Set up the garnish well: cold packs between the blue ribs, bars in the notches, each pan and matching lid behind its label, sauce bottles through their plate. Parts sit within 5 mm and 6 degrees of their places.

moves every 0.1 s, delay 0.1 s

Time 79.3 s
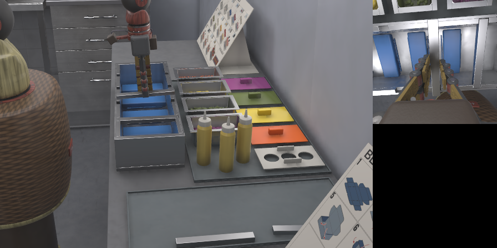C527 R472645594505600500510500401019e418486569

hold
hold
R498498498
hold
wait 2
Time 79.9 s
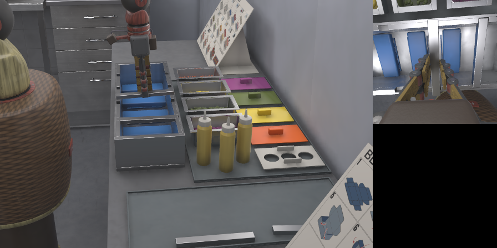C527 R471644594505600500510500401019e418486569

R500499498
R500501498500499500500
R499503498500498500500
R499504499500498500500
R499504499
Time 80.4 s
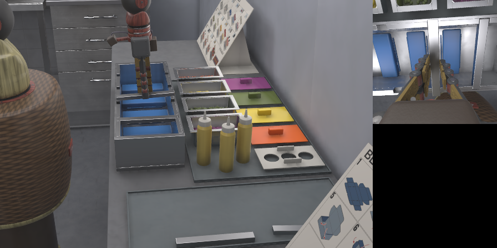C527 R472646594505600500512500401019e419486569

R499504499
R498504498
R498504498
R498505499
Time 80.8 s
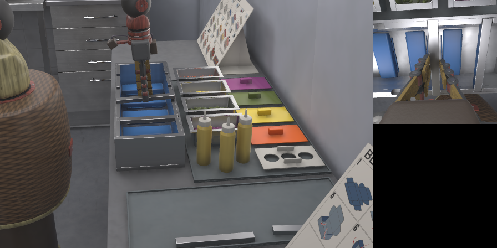C527 R472648594505600500512500401019e421488570

R499505499500499501500
R499504499500499503500
R500504499500500504500
R500504499500500503500
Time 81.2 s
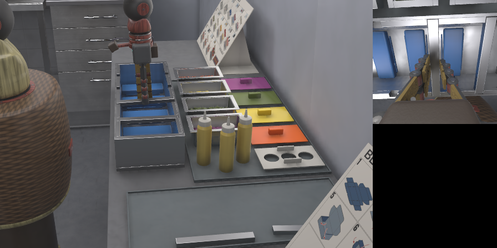C527 R471651594502600500513500401019e423489571

hold
hold
hold
R499498499500500500510
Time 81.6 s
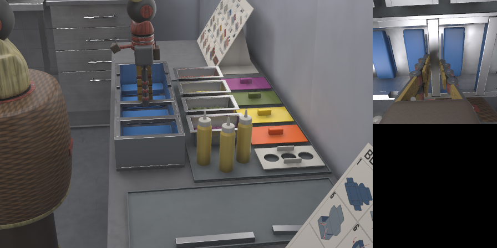C527 R472652594500600500513500401019e425490572

hold
hold
hold
hold
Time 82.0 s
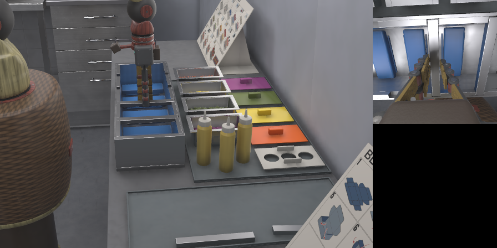C527 R472652594500600500513500401025e426490572

hold
hold
R499490499
R499477498
R502469490
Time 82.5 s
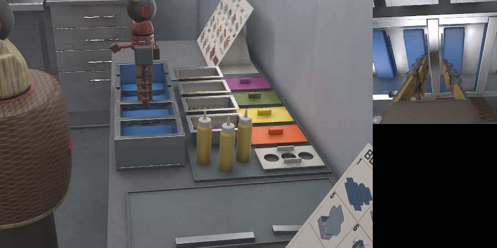C527 R472651594500600500513500401029e425490572

R505470478
R511479463
R517488451
R520496444
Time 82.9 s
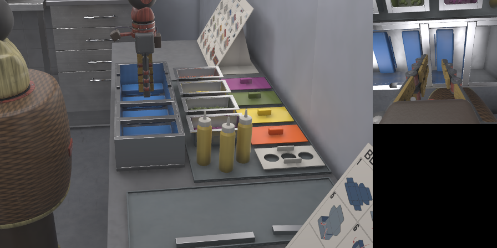C527 R474640587500600500513500401030e418484565

R520500442
R519503442
R519505442
R519505442
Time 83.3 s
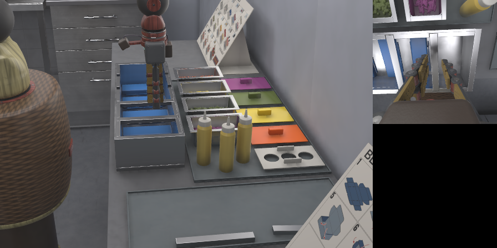C527 R483640565500600501513501401029e422485556

R519506442
R519507442498500499500
R519508442
R519508442
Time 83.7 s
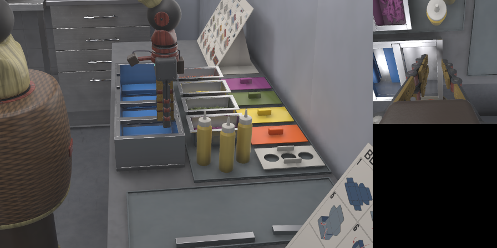C527 R491643542500600501513501401030e429488546

R519508442
R519507443
R519507443
R519507443
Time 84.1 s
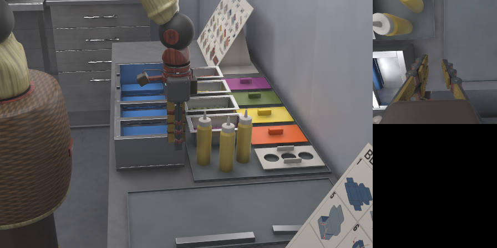C527 R499646519500600501513501401030e437493535

R519508443
R520509444
R519510444
R519512445498499500500
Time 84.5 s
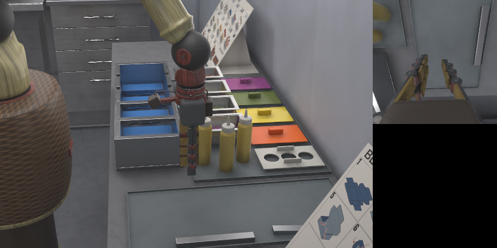C527 R507650497500600501513501401029e443500523

R518514446
R518517450
R516520455
R512521466
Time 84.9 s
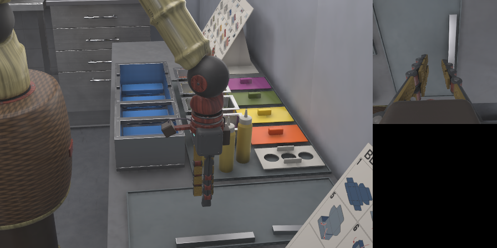C527 R515656475499600501514501401029e450511511

R506521480
R502515492
hold
hold
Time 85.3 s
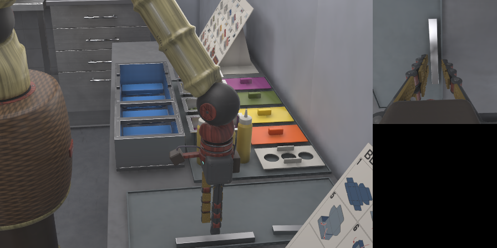C527 R519664465499600501514501401030e455520504

hold
hold
hold
hold
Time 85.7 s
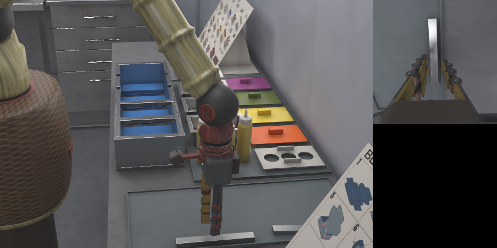C527 R519664465500600500514500401030e455520504

R500498503
hold
hold
hold
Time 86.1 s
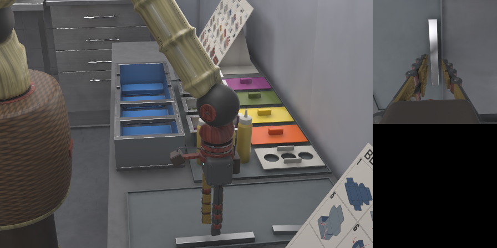C527 R519664465500600500514500401030e455520504

R501509502
R503519502500501500500
R503523502
R502517501
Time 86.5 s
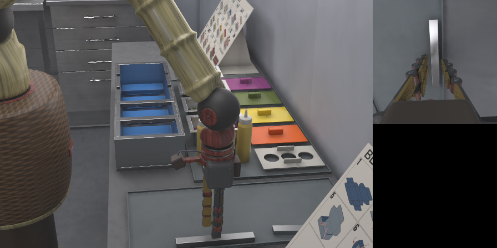C527 R520668466500600500513500401030e457523504

R499508501
hold
R498499501
hold
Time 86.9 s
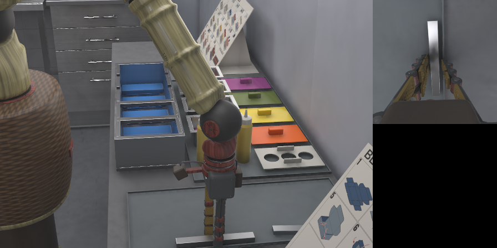C527 R521673466500600500513500401030e458526503

hold
R499499501500500500484
hold
hold
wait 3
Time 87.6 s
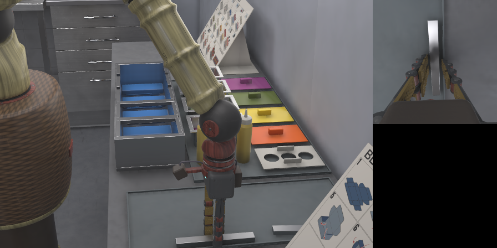C527 R520673466500600500513500401029e458526503

hold
hold
hold
hold
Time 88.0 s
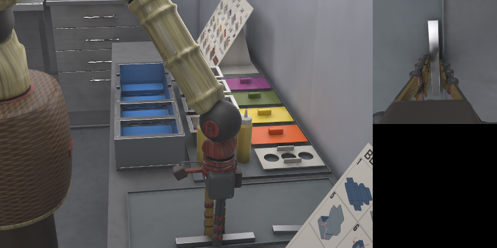C527 R521673466500600500513500401020e458526503

R499492502500500500491
R498479503
R497462506500500499500
R494449513
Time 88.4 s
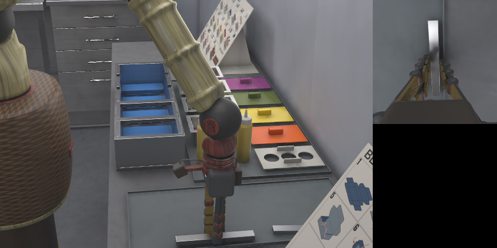C527 R521671466500600500513500401020e457524504

R491446524
R489449533
R486457541
R485463546
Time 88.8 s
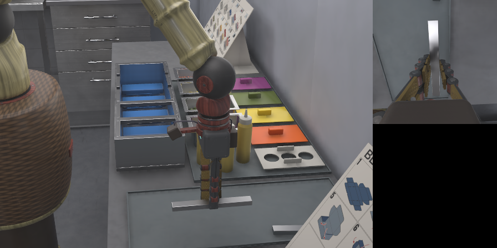C527 R518651474501600499513499401019e449509512

R483469550501499500500
R483473552
R482477554
R481480556501500500500
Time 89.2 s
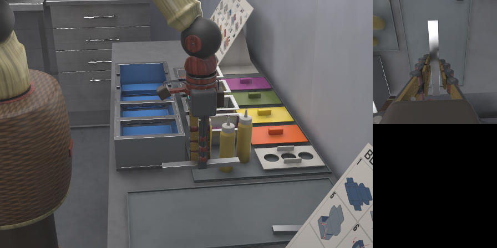C527 R511638493502600499514499401019e440496524

R481483557
R481485557
R481487557501500500500
R481489558
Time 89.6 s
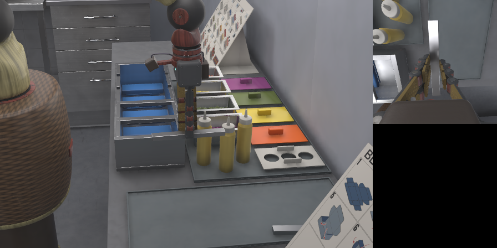C527 R504632515502600499514499401019e430488536

R481490558502500500500
R481491558
R480492557
R480492557501499499500
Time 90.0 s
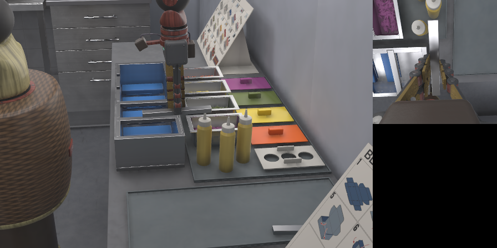C527 R496628538502600499514499401019e422483546

R481493557
R481493558
R481494558502500500500
R481495557
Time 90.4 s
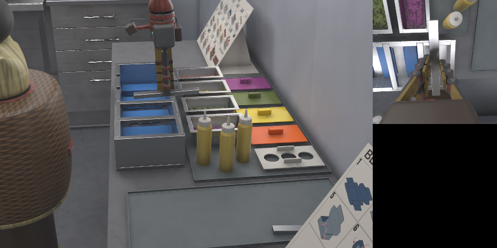C527 R489626560504600499514498401019e414480554

R481496557
R481498557
R481499557
R481502557502500499500
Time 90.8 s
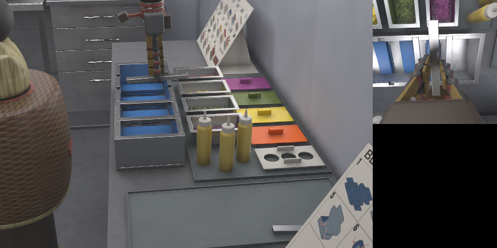C527 R481625583504600499514499401019e409479560

R481505557
R481509556
R482516553
R484525548
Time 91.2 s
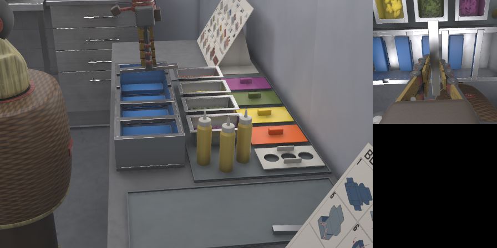C527 R474627606505600499514499401019e409480568

R487530536502499500500
R492529521
R496524508
R498516501501500500500
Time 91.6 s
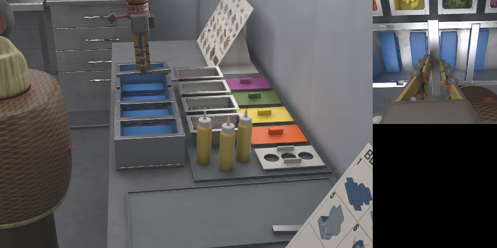C527 R469638621505600500515499401019e414486579

R500509500
R499506499
R499504499
R499501499
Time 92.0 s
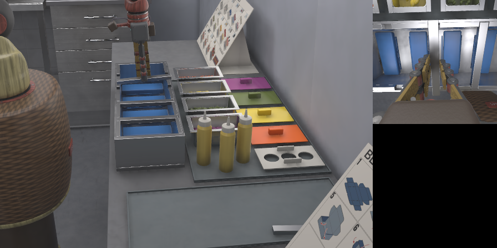C527 R468644621505600501515500401019e418489582

hold
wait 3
R499498498
R499498497
hold
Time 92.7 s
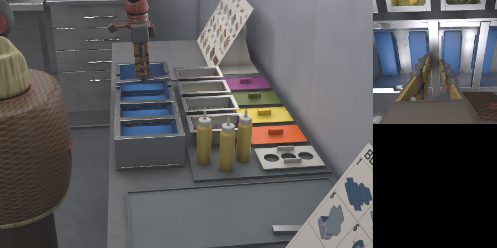C527 R468644621505600501515500401019e418489582

hold
hold
hold
R498500499500501500500
R498503499500502500500
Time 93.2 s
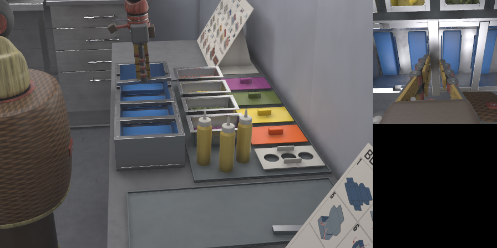C527 R468644621505600501515500401019e418489582

R498505499500502500500
R499504499
R499504499
R498504499
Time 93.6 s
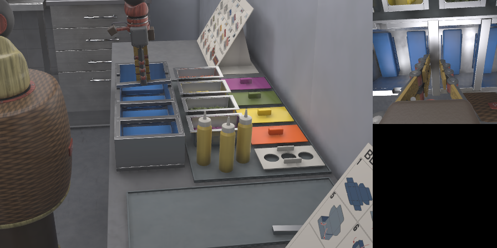C527 R468647621505600500513500401019e419490583

R498504499
R499504499500500501500
R499504498500500503500
R500505498500500504500
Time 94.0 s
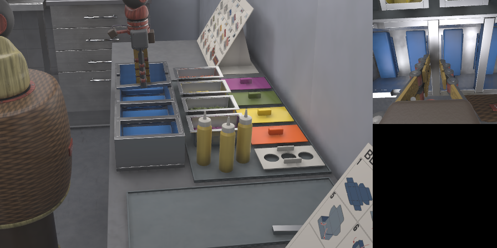C527 R468649621504600500513500401019e420491584

R500504499500500503500
hold
hold
R499498499500500500510
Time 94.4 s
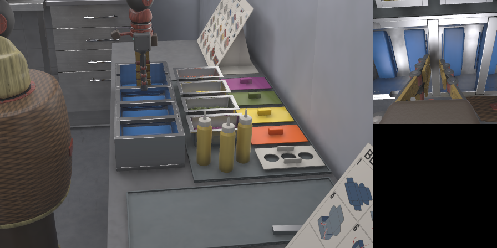C527 R468651621500600500513500401019e423493585

hold
hold
hold
hold
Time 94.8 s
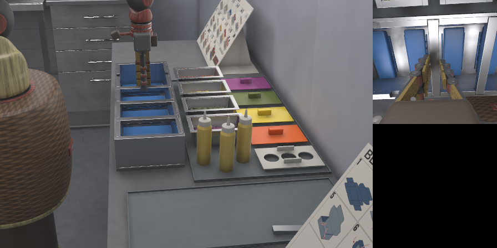C527 R468651621500600500513500401021e423493585

hold
hold
R499490498
R499478498
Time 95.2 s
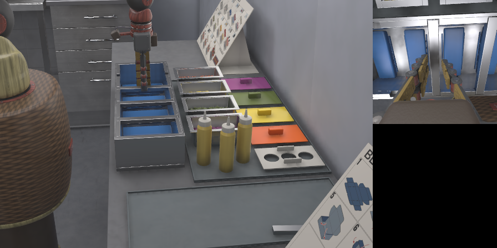C527 R468651621500600500513500401030e423493585

R504466492
R510462482
R519465470
R527472461500501500500
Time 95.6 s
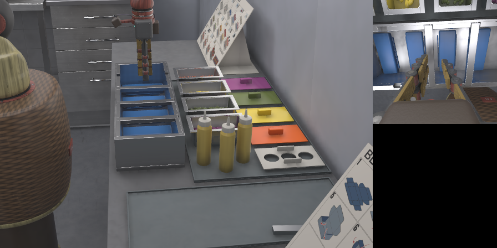C527 R471638617500600500513500401030e418487579

R531480454
R534485452499501500500
R533489451
R533491451499501500500
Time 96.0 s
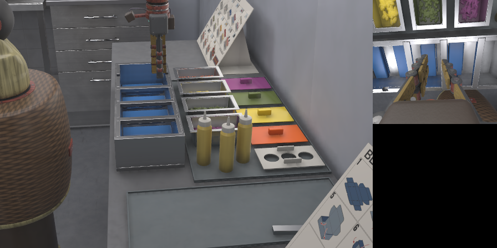C527 R484631600500600501512501401030e419484570

R534493450
R534495449499501499500
R534496449498501499500
R534497450
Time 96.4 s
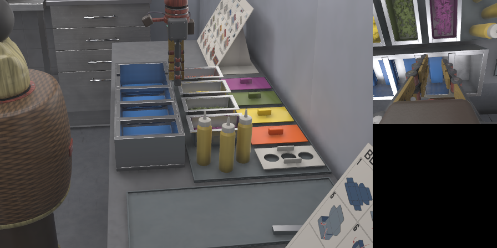C527 R498629581500600501510501401030e424485562

R534498450499501500500
R534499450
R534499450499501499500
R534500450
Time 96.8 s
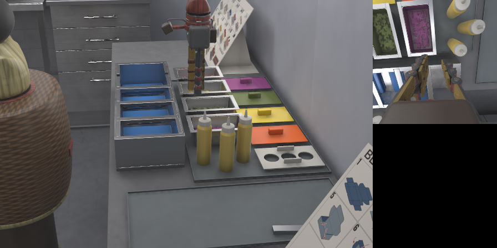C527 R512628561499600501509501400030e433488555

R534499450
R534499450499501500500
R534499450
R534500450499501499500
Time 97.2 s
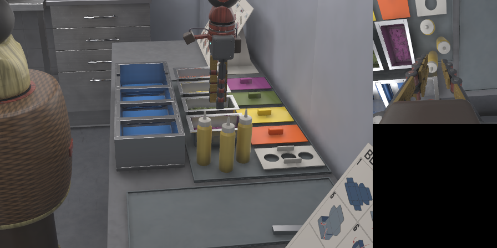C527 R526628542499600501508501400030e442493547

R533500451499501499500
R533501451
R533502452499501499500
R533504452
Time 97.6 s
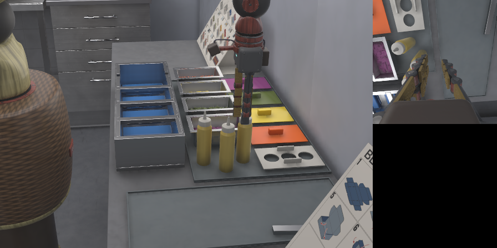C527 R540629522499600501507501400030e452500538

R533505452499501499500
R533507452
R533509453499501499500
R532512454
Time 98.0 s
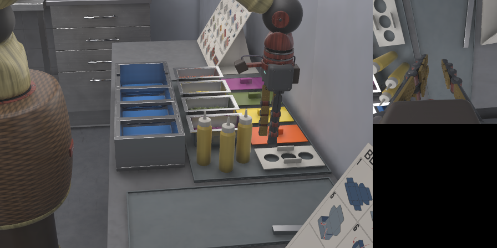C527 R554632503499600501506501400030e462512528

R531516456499501499500
R530521458
R528528461
R525536465
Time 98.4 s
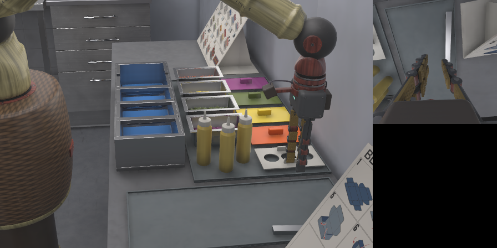C527 R568639485499600501505501400030e473529518

R518543474499501499500
R511546485
R505540494
R501530499
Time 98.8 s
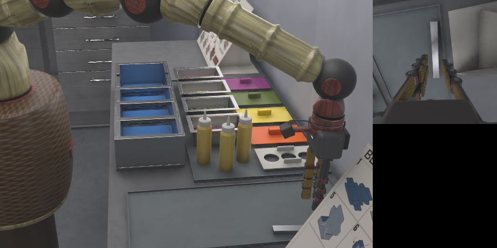C527 R575657475499600501504501400030e480553511

R499517502
R497508502
hold
hold
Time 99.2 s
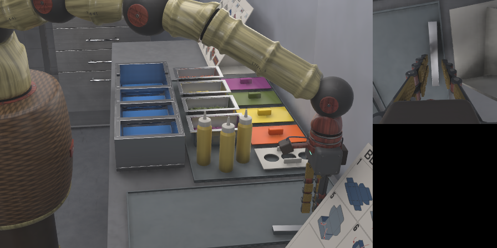C527 R575664475500600500504500400030e482559511

hold
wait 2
R498497503
R497497504
R497497504
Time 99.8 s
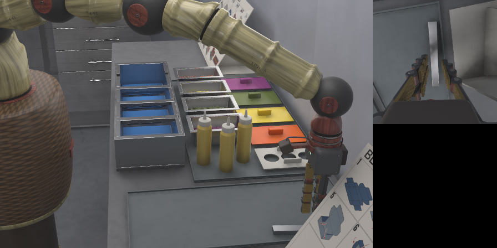C527 R575664475500600500504500400030e482559511

hold
hold
R498500501
R498509501
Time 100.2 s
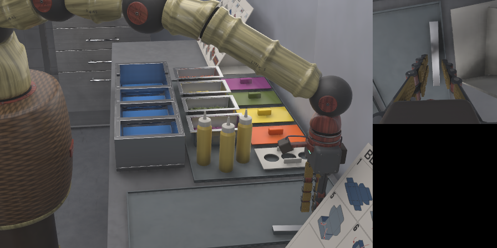C527 R575664475500600500504500400030e482558511

R498520500
R498523500
R499517500
R499507501
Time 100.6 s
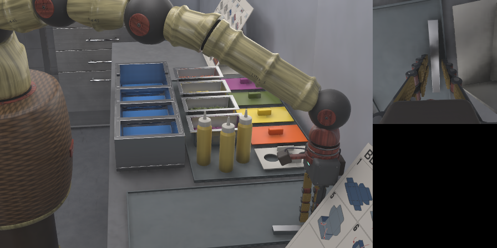C527 R575672475500600500504500400030e482564511

hold
hold
hold
hold
R498498501500500500483
